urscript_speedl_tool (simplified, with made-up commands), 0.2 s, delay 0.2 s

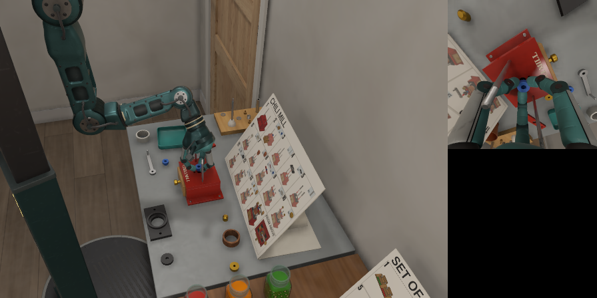R -52 938 955, 0 100 0, -72 0 70, 16, tips 0 -15 152, 15 9 152, -14 8 152. Base. Camera 1025, 2 67 74, 100 -3 0

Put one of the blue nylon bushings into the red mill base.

speedl(in_tool([0.003, -0.007, 0.022, 0.00, 0.00, 0.00]), a=5)
rq_move(252)
set_thumb([0.000, 0.000, 0.000])
set_index([0.000, 0.000, 0.000])
set_middle([0.000, 0.000, 0.000])
set_base([0.000, 0.000, 0.00])
